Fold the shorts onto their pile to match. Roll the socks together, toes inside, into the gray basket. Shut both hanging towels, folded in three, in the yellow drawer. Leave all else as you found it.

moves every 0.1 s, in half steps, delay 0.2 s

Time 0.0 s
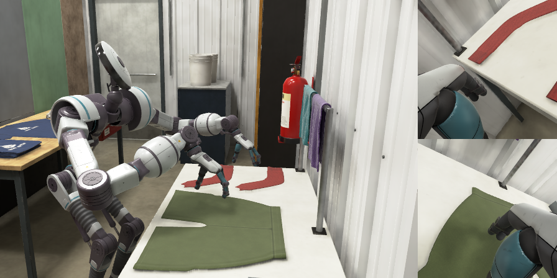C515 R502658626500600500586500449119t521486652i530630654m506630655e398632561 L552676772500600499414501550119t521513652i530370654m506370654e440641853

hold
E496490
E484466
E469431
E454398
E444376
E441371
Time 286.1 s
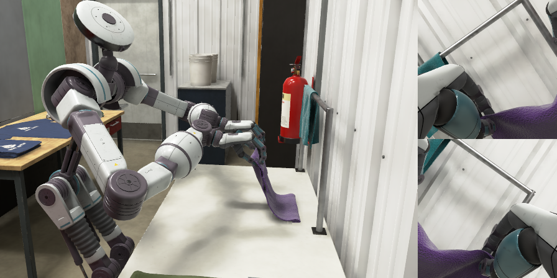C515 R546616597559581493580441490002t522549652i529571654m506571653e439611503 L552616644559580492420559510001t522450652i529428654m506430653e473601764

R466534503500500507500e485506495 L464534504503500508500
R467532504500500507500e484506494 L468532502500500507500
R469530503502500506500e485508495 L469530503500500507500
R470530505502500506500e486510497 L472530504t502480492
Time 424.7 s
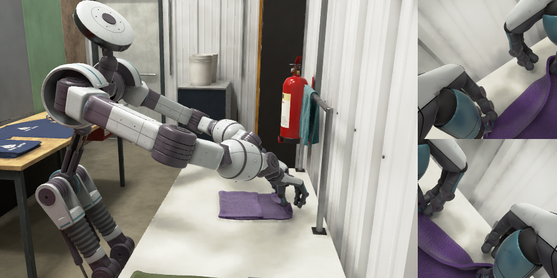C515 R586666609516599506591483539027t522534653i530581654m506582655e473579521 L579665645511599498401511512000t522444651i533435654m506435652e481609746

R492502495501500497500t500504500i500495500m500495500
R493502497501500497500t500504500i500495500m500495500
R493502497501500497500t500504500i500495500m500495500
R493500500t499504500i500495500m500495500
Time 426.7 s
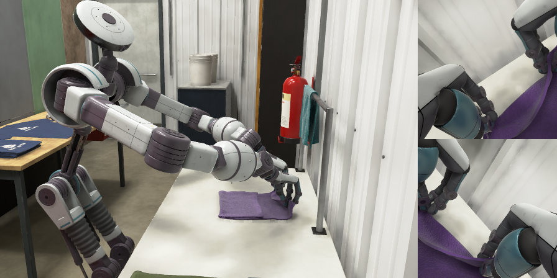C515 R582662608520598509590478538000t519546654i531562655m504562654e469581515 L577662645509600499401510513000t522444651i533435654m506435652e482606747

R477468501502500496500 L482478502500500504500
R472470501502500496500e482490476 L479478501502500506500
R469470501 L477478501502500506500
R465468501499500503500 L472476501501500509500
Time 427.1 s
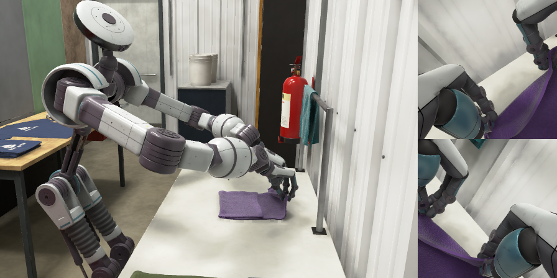C515 R578656608523597510589475538000t519546654i531562655m505562655e465580511 L574657646506600499401507512000t522444651i533435654m506435652e482605749

R458470501497500507500 L465480501501500509500
R454470503497500507500 L465480501501500509500
R448472505497500507500 L461484501501500509500
R446478501496500509500e487474480 L459488503502500511500
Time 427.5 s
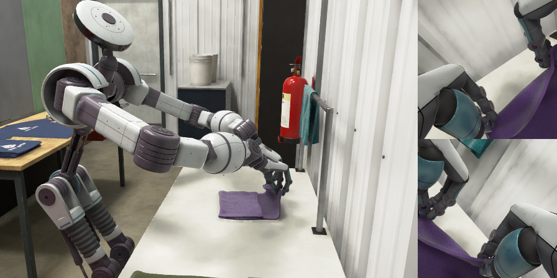C515 R571650608522597509590476538000t519546654i531562655m504562654e462577506 L568653646502600500401502512000t522444651i533435654m506435653e482603750

R444484502496498509500e488474481 L458492501502500511500
R444494502496500509500e489480483 L458498501501500509500
R444504502498500508500 L456504502501500509500e496496512
R446508504497500507500 L459506503501500509500
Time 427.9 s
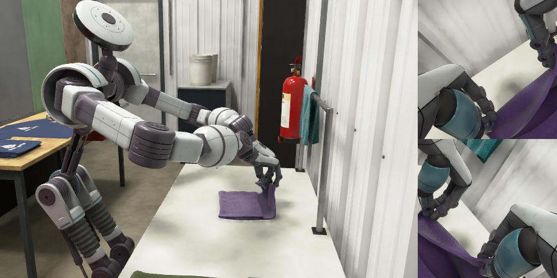C515 R560645608517598507590481538000t519546654i531562655m504562654e459572502 L560650646496600500401495512000t522444651i533435654m506435653e481602752

R444512502497500507500 L462506503503500508500
R446516501495500508500 L461510501502500506500
R453518501496498509500 L463510502502500506500
R457518504 L468510502500500507500
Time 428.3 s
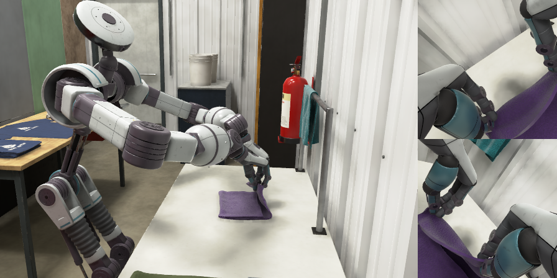C515 R548646609513599505591486538000t519546654i531562655m504562654e456572499 L551651647490600501401490512000t522444651i533435654m506435653e480602755

R462520503499500506500 L472512501
R467520500497500507500e495502496 L474514500500500504500
R471522499497500507500e497500499 L477514501
R474524500e497504499 L478516500500500504500
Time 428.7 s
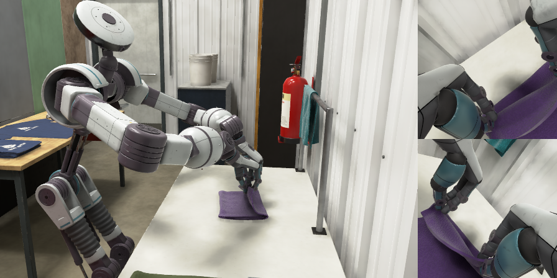C515 R539650609509600504592490539000t519546654i531562655m504562654e454574497 L544654647486599501402486512000t522444651i533435654m506435653e478603756

R475526502498500504500 L479518501
R479526501498500504500 L481520500
R482522502498500504500 L485516503501500502500
R484520501 L488514500
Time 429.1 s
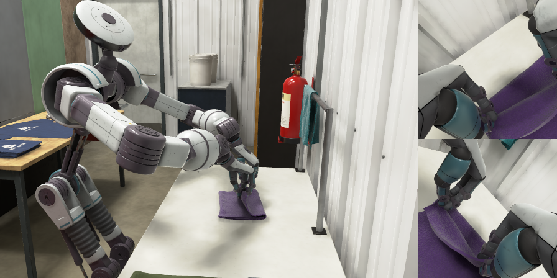C515 R533655609505600502592494539000t519546654i531562655m504562654e453575497 L539657647484599502402484512000t522444651i533435654m506435653e477605757

R491512501499500503500 L493508500
hold
hold
hold
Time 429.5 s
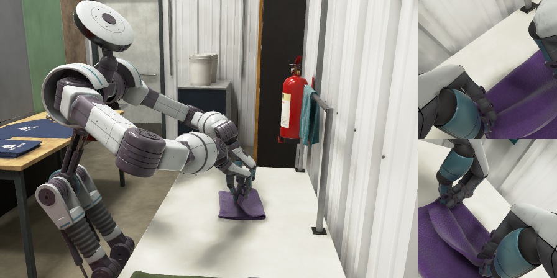C515 R530659609504600501592496539000t519546654i531562655m504562654e453577497 L537659647483599502402483512000t522444651i533435654m506435653e475606757

hold
R494506499502500496500 L498504501499500503500
R490512499504500491500 L496508500500500504500
R485520498506500487500 L494512502500500507500
R485518498506500484500 L493510500501500509500e505496497
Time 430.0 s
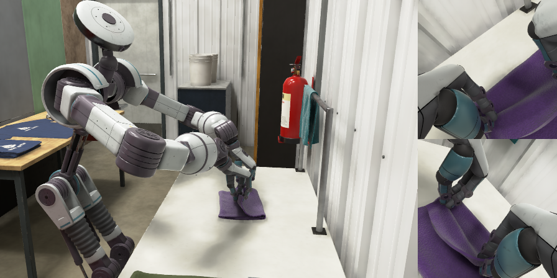C515 R531659609504600502592496539000t519546654i531562655m504562654e452577497 L537660647483598502402483512000t522444651i533435654m506435653e475606757

R485518498506500487500 L494510502501500509500
R486514500505500490500 L496508500502500506500
R493510500
R497504499501500497500
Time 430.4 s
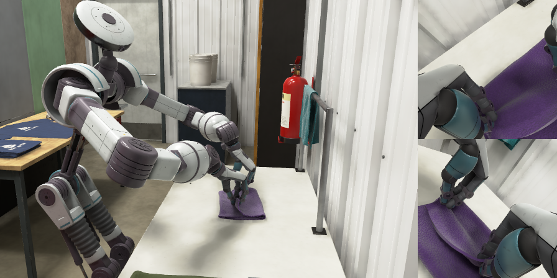C515 R528662609513599506591486538000t519546654i531562655m504562655e446584494 L535662647478597502403477512000t522444651i533435654m506435653e476606757

hold
hold
hold
R497502499t506536485i497479490m502490495 L496500500500500496500t503478490i496516492m501507497
